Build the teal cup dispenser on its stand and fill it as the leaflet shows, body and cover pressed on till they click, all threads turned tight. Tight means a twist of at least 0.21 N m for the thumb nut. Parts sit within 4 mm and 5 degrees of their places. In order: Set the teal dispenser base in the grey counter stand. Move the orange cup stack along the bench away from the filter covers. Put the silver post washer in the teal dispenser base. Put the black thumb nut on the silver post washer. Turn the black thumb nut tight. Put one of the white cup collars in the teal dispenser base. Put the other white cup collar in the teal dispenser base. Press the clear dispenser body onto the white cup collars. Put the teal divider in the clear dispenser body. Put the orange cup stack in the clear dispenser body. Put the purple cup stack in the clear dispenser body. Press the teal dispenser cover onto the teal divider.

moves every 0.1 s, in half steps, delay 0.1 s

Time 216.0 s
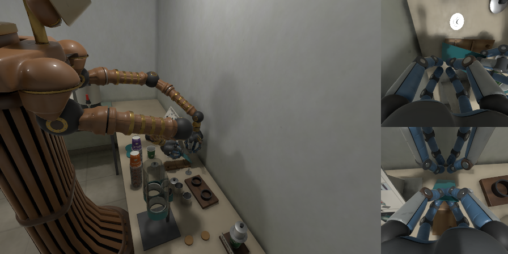C530 R501709512572564527483555418002t500494678i509503679m498516674r485501674e497604422 L521706519495600497459496409019t500520679i519500678m500481679r481500678e437588554

R510440439 Lt500517500i518500501m500481500r482500501
R513426425501504503500 Lt500517500i519500500m500481500r481500500
R513416416502506505500 Lt500512500
R506408417504510509500 Li508500500r492500500
R501404419508514515500 Lt500503500
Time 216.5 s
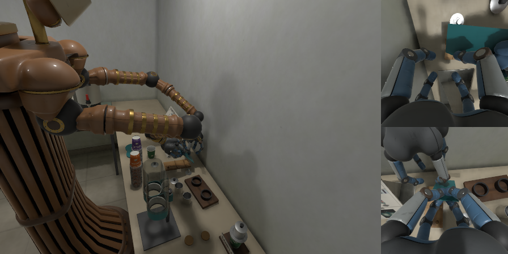C530 R503695498571565527481555419002t500494678i509503679m498515674r485501674e506591406 L521706519495600497459495409067t500544679i543500679m500457679r457500679e437588554

R496402423508518518500
R493402424507520520500 L498496499
R490402426508522523500 L496486498
R487402427510524524500 L493472496
R485404426509528525500 L476454485e497466510
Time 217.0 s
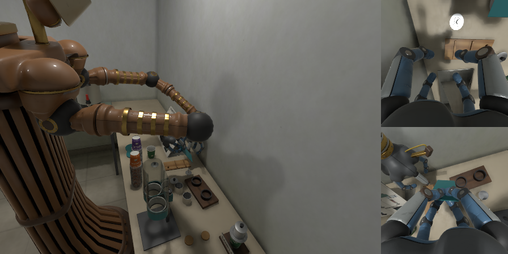C530 R502667474562575522458556428002t500494678i509503679m498515674r485502674e512575379 L521705519495600497459496409076t500548679i547500679m500453679r453500679e437587555

R484404428506530526500r514495491 L455442469500502500500
R484404428506530526500e484448412 L435436456500504500500
R482404427506532526500 L420438446500504500500
R482404429504532527500 L413440442500506500500
R481406429504534527500 L411442441500506500500e483444514
